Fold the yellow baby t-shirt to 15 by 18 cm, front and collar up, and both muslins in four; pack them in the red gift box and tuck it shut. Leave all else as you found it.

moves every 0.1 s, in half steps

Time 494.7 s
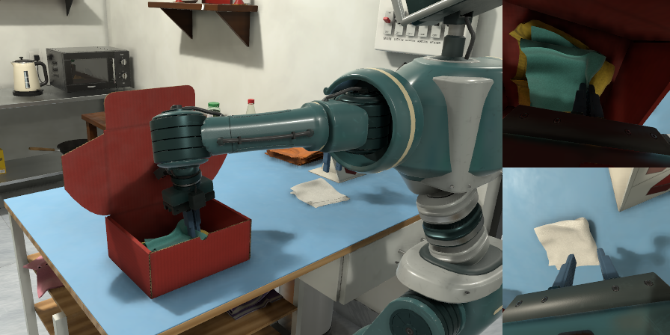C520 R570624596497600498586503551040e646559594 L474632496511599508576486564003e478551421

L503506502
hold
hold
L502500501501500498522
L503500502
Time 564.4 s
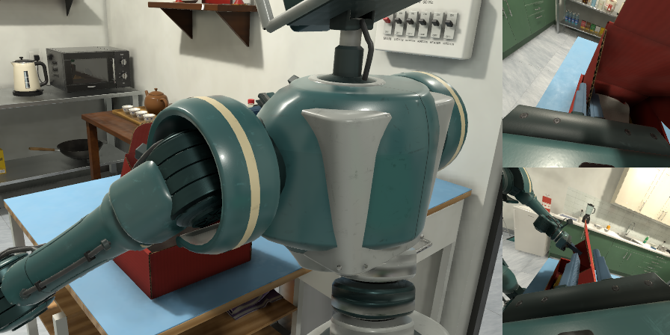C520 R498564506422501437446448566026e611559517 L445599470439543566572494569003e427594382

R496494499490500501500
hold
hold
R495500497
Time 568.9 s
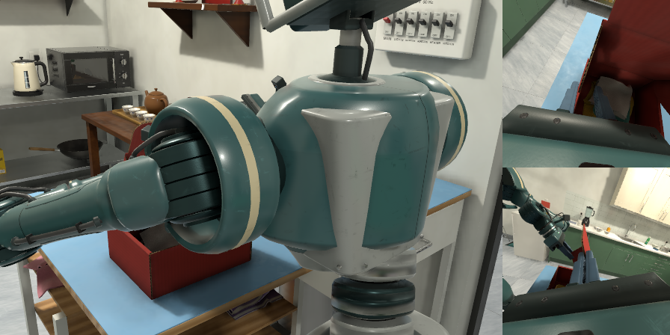C520 R488563499422500437445450567002e604561520 L453596461445566551569503572030e419575396

L506490480475496483500e486440517
L503488488476508486500e483448496
L497488491479520488500e480446472
L491490489481524490500e478448457
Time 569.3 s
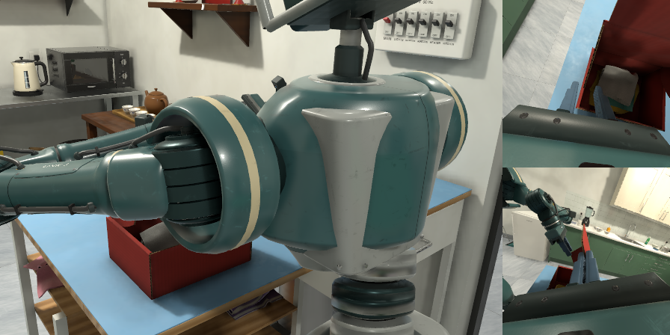C520 R488563499422500437445450567002e604561520 L453593458454579541574508567030e416562395

L486492486481524490500e479450448
L482492483481526490500
L479492481479526491500
L481490482482526491500
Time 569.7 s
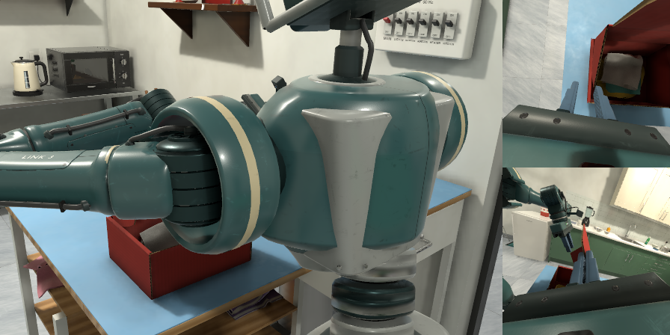C520 R488563499422500437445450567002e604561520 L449591454468588536586511550030e412554384

L482490483482526491500
L482490483483526496500
L481488485484526499500
L479486484486528500500
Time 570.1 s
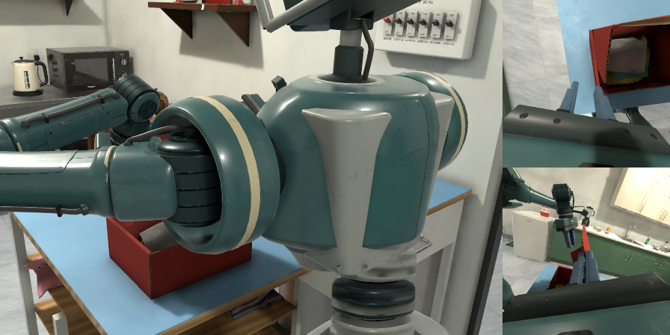C520 R488563499422500437445450567002e604561520 L445589450479593530595512529030e411552375

L479488484486530500500
L479488484486528500500
L479486484486528500500
L479486484486528500500
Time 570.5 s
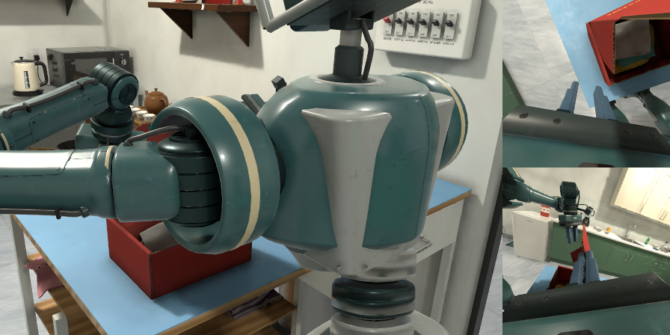C520 R488563499422500437445450567002e604561520 L441586447485596524599514506030e411550370

L479488484484528499500
L483488486484530499500
L484488487486530500500
L487490487486528500500
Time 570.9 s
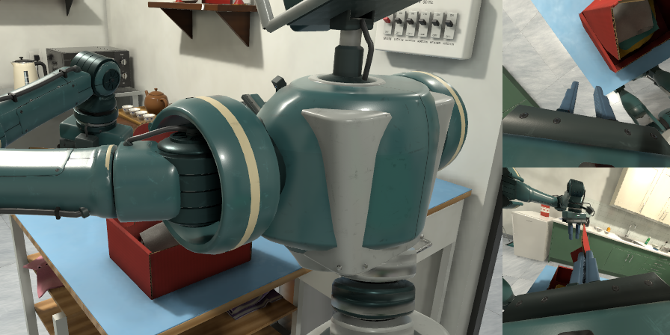C520 R488563499422500437445450567002e604561520 L437583443490598516597513482030e412548368

L491490489487528501500
L494490494490530501500e501490503
L493492496492530502500e501490503
L496494495494532501500e501492498
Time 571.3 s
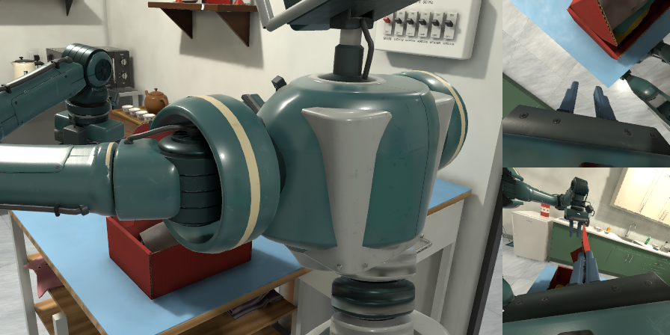C520 R488563499422500437445450567002e604561520 L435581441493599510591511459030e411547369

L496492495496532499500
L495492497494532501500
L495494497494532501500
L498494496494532501500
